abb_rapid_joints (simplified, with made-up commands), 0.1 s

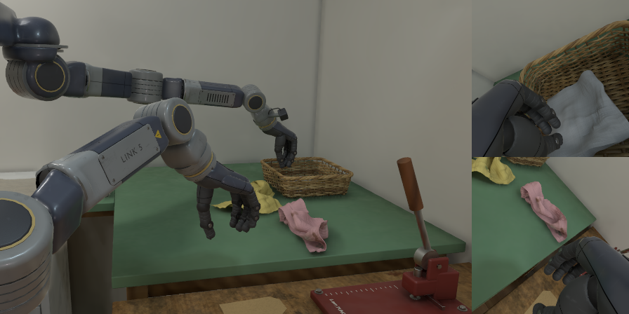R joints 40 64 -82 108 51 -65 27, 481 -34 98, 4 10 -99, 79 60 9, 40, tips 15 19 125, 21 74 126, 4 74 126, -13 75 121, -27 77 110. L joints 47 83 -91 32 71 -47 26, 675 553 76, 4 2 -100, -83 -56 -4, 5, tips 15 -37 124, 21 -57 125, 4 -56 125, -12 -57 122, -27 -59 110. Torso joints 525. Base. Camera 471 -773 385, 4 98 -21, 100 -4 2
T_ROB_R: MoveAbsJ [40.3,63.8,-81.8,107.6,51.0,-65.4,27.5], v10, fine, tool0;
T_ROB_R: g_MoveTo 39.8;
T_ROB_R: Set_thumb [14.9,19.3,124.5];
T_ROB_R: Set_index [21.0,74.0,125.6];
T_ROB_R: Set_middle [4.0,74.2,125.9];
T_ROB_R: Set_ring [-12.5,74.8,121.3];
T_ROB_R: Set_little [-27.3,76.6,109.6];
T_ROB_L: MoveAbsJ [47.0,83.3,-90.6,32.3,70.6,-47.3,26.5], v10, fine, tool0;
T_ROB_L: g_MoveTo 4.6;
T_ROB_L: Set_thumb [14.8,-36.9,124.5];
T_ROB_L: Set_index [20.9,-56.8,125.1];
T_ROB_L: Set_middle [4.3,-56.4,125.4];
T_ROB_L: Set_ring [-12.4,-57.4,121.9];
T_ROB_L: Set_little [-27.4,-59.1,109.6];
Set_torso [524.9];
Set_base [0.0,0.0,0.0];

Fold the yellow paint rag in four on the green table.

T_ROB_R: MoveAbsJ [40.4,63.6,-82.0,107.6,50.8,-65.3,27.5], v10, fine, tool0;
T_ROB_R: g_MoveTo 40.1;
T_ROB_R: Set_thumb [15.0,19.1,124.5];
T_ROB_R: Set_index [21.0,74.1,125.6];
T_ROB_R: Set_middle [4.0,74.3,125.9];
T_ROB_R: Set_little [-27.2,76.8,109.6];
T_ROB_L: MoveAbsJ [50.6,85.2,-89.8,35.9,74.4,-47.9,20.6], v150, fine, tool0;
T_ROB_L: g_MoveTo 28.3;
T_ROB_L: Set_thumb [14.8,-24.0,124.4];
T_ROB_L: Set_index [20.9,-69.0,125.1];
T_ROB_L: Set_middle [4.3,-69.3,125.4];
T_ROB_L: Set_ring [-12.4,-66.1,120.9];
T_ROB_L: Set_little [-27.4,-69.0,109.6];
Set_torso [526.4];
Set_base [0.0,-0.1,0.0];
